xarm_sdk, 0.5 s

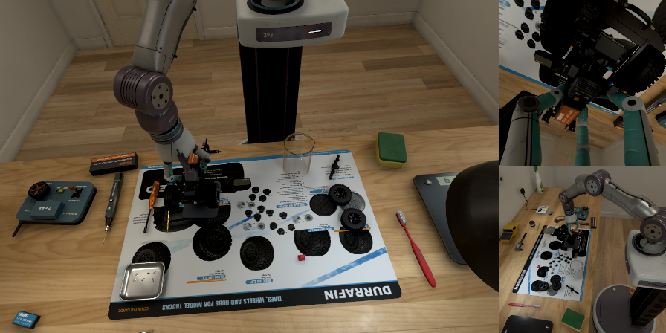R 447 -226 118, -11 7 -99, -8 -99 -6, 33, tips 0 -29 123, 22 13 122, -13 7 120. Camera 840 -84 610, -62 -2 -79, 5 100 -6
arm.set_servo_cartesian([446.9, -226.5, 118.0, -176.8, 6.7, -4.5])
arm.set_gripper_position(234)
arm.move_thumb(0.0, -28.6, 122.8)
arm.move_index(22.4, 12.9, 122.1)
arm.move_middle(-12.9, 7.5, 119.6)

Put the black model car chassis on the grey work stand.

arm.set_servo_cartesian([449.6, -227.0, 110.7, -176.3, 7.9, -5.1])
arm.set_gripper_position(131)
arm.move_thumb(0.0, -4.6, 111.9)
arm.move_index(4.4, -5.1, 111.1)
arm.move_middle(-2.9, -6.5, 110.6)
